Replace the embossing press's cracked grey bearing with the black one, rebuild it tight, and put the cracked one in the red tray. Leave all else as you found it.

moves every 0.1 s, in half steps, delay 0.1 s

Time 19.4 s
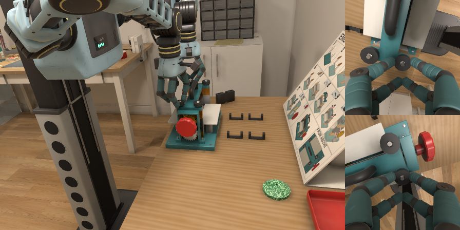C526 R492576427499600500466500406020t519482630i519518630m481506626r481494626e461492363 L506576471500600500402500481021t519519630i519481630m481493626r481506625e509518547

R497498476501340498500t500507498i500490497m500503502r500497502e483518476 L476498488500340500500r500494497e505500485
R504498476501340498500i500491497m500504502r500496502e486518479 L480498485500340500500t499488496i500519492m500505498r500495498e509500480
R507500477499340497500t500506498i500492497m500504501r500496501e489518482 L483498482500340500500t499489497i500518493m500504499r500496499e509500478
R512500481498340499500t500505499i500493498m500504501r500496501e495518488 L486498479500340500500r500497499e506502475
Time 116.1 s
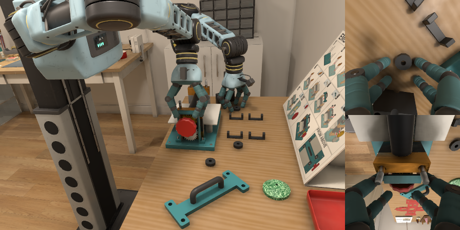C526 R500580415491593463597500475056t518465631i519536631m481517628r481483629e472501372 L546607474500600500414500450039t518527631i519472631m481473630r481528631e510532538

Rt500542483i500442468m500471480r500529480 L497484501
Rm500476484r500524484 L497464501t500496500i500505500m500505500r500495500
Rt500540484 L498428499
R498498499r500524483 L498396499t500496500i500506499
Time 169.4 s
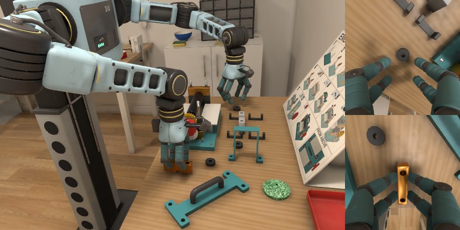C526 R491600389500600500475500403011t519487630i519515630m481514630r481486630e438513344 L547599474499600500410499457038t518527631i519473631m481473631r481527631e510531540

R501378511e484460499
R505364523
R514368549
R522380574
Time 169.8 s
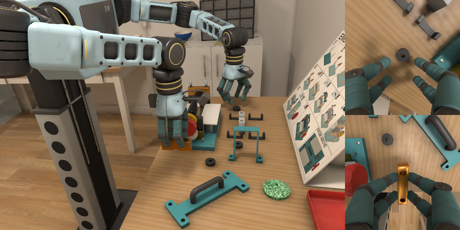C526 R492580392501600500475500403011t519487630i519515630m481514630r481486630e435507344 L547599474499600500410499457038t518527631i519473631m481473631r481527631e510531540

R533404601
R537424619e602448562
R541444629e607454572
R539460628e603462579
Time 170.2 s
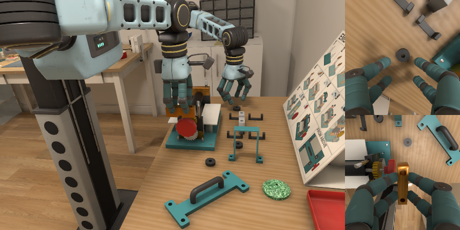C526 R498567408500600499475499403011t519487630i519515630m481514630r481486630e449499351 L547600474499600500410499457038t518527631i519473631m481473631r481527631e510531540

R533480607e584478571
R522496581
R511504550
hold
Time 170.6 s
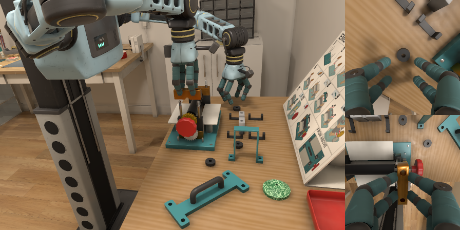C526 R503565423499600499475499403011t519487630i519515630m481514630r481486630e461496361 L547600474499600500410499457038t518527631i519473631m481473631r481527631e510531540

hold
hold
hold
R497500501500500500500
R497504501499498502500
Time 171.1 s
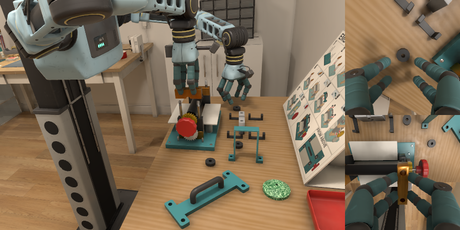C526 R503566424500600500475500403011t519487630i519515630m481514630r481486630e461496362 L547600474499600500410499457038t518527631i519473631m481473631r481527631e510531540

R497514501
R497520501499498502500
R497526501m500464476r500534479
R496528501
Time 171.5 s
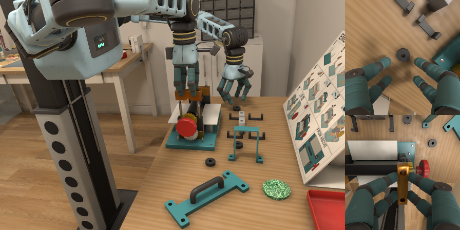C526 R503568424499600499476499403011t519487630i519515630m481514630r481486630e462498362 L547600474499600500410499457038t518527631i519473631m481473631r481527631e510531540

R496530501
R497526501
R497518501
hold
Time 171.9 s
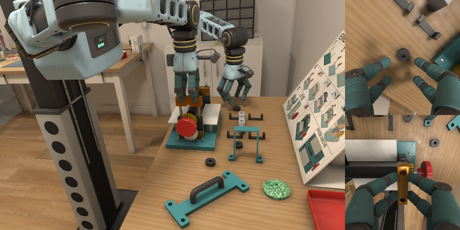C526 R503573424498600499476499403011t519487630i519514630m481514630r481486630e463499362 L547600474499600500410499457038t518527631i519473631m481473631r481527631e510531540

hold
hold
R496496499i500464476r500534478
R496486501
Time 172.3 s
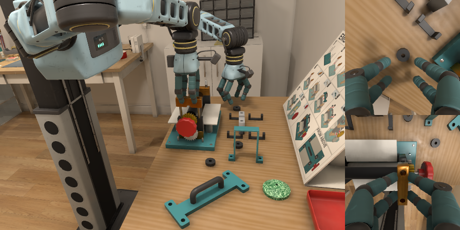C526 R503573424498600499476499403011t519487630i519514630m481514630r481486630e463500362 L547600474499600500410499457038t518527631i519473631m481473631r481527631e510531540

R496490501
R496496501
R496506501
R497512501
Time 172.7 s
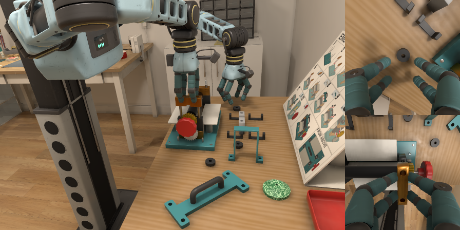C526 R502572424499600499476499403011t519487630i519514630m481514630r481486630e463499362 L547600474499600500410499457038t518527631i519473631m481473631r481527631e510531540

hold
R498510499
hold
hold
R500498500m500464475
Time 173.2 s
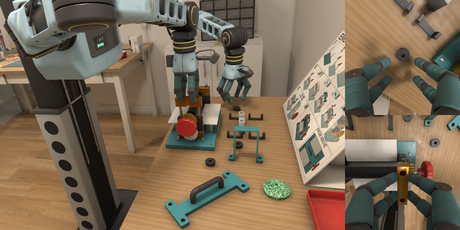C526 R502573424499600499476499403011t519487630i519514630m481514630r481486630e463500362 L547599474499600500410499457038t518527631i519473631m481473631r481527631e510531540

R501488498
R501492498
R500498500
R497506501
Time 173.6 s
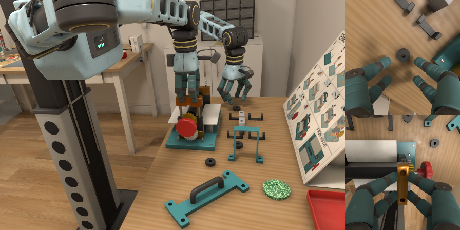C526 R503572424499600499476499403011t519487630i519514630m481514630r481486630e463499362 L547600474499600500410499457038t518527631i519473631m481473631r481527631e510531540

R497512501
hold
hold
hold
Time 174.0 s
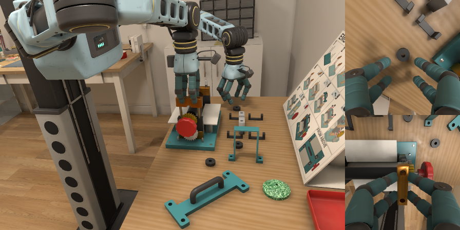C526 R503573424498600499476499403011t519487630i519514630m481513630r481486630e463500362 L547599474499600500410499457038t518527631i519473631m481473631r481527631e510531540

R496496499
R496486499
R496490499
R496496501
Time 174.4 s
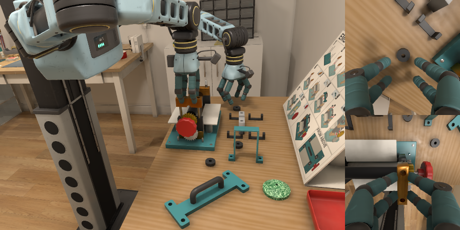C526 R503572424498600499476499403011t519487630i519514630m481513630r481486630e463500362 L547600474499600500410499457038t518527631i519473631m481473631r481527631e510531540

R496506501e501494503
R497512501e503498503
hold
R498506499
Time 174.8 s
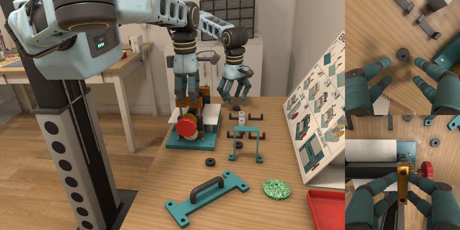C526 R503574424499600499476499403011t519487630i519514630m481513630r481486630e463499362 L547600474499600500410499457038t518527631i519473631m481473631r481527631e510531540

hold
hold
hold
R497516501
R497534501
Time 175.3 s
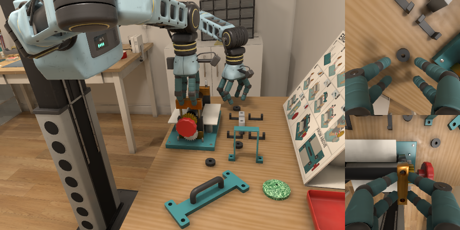C526 R503574424499600499476499403011t519487630i519514630m481513630r481486630e463500362 L547600474499600500410499457038t518527631i519473631m481473631r481527631e510531540

R497542501
R498538499t500517492i500471483m500471483r500528485
R498524499t500506498i500489496m500489496r500510496
Rt500499500i500501500m500501500r500499500
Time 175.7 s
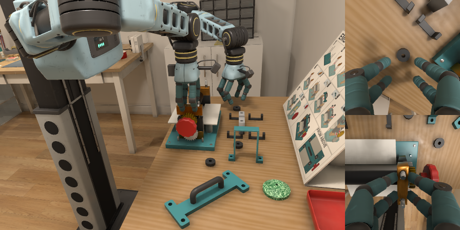C526 R503581424498600499476499403012t519487630i519514630m481514630r481486630e465503363 L547600474499600500410499457038t518527631i519473631m481473631r481527631e510531540

R497502501t500497500i500503500m500503500r500497500
Rt500496500i500505500m500505500r500496500
hold
hold
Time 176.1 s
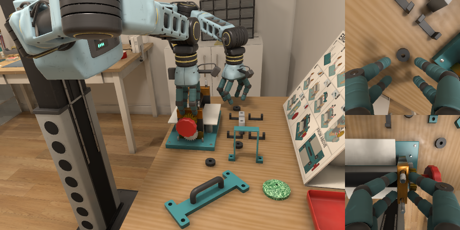C526 R503582424499600499476499403019t519483630i519518630m481518631r481482630e465503363 L547600474499600500410499457038t518527631i519473631m481473631r481527631e510531540

Rt500497500m500502500r500498500
Ri500502500m500502500r500498500
Rt500497500m500502500r500497500
Rt500498501r500498501
Ri500501501
hold
Rm500501500
hold
R498492499
R498476499
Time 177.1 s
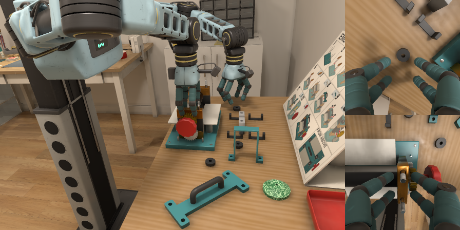C526 R503581424499600499476499403028t519478631i519522631m481522631r481478631e465503363 L547600474499600500410499457038t518527631i519473631m481473631r481527631e510531540

R498456499
R498434499
R507428492497488501500t500488500i500512500m500511501r500488500
R524436476492466504500t500478500i500522500m500522501r500478500
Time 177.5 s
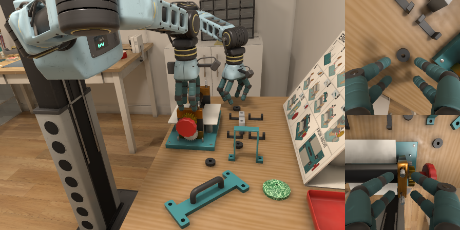C526 R503574424499600499476499403028t519478631i519522631m481522631r481478631e463499362 L547600474499600500410499457038t518527631i519473631m481473631r481527631e510531540

R540454460487444506500m500521500
R552472449484428510500
R560486444484420512500e519498521
R561496442483418513500e522500524
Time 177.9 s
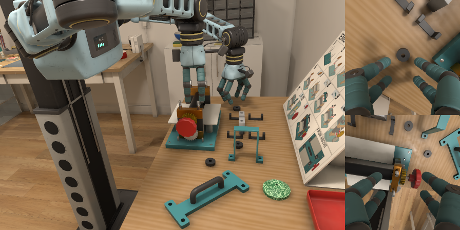C526 R509567418496600492506493400069t519457631i519542632m481543631r481458631e464498364 L547600474499600500410499457038t518527631i519473631m481473631r481527631e510531540

R561500440485416514500
R561502440484416516500
R561502440486416519500
R561502440485418520500
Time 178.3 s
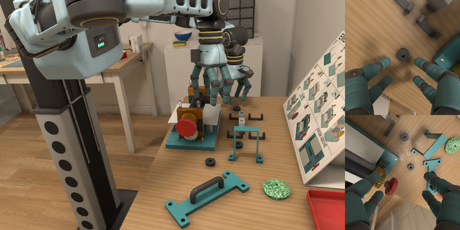C526 R519567408493598482550488415071t519456631i519544631m481544631r481457631e468499367 L547600474499600500410499457038t518527631i519473631m481473631r481527631e510531540

R561504440486418523500
R561510440486418525500
R558518445488424525500
R551530451488432524500
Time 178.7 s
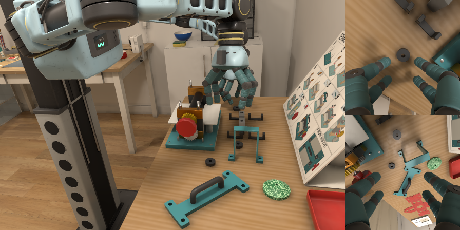C526 R529568398491595472584492446071t519456631i519544631m481544631r481457631e472502373 L547600474499600500410499457038t518527631i519473631m481473631r481527631e510531540

R537536462492448518500
R522538476494466513500
R511530487496482505500
hold
